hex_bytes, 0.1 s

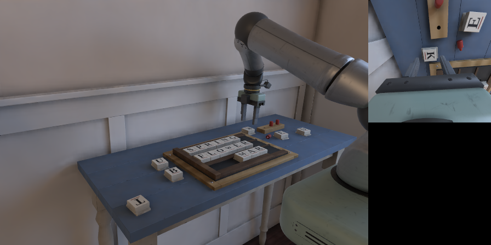R 283 352 1118, -1 100 0, 57 0 -82, 54. Base. Camera 1212, 0 31 95, 100 -1 0

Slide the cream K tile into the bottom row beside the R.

7FF803817800800800830800800800
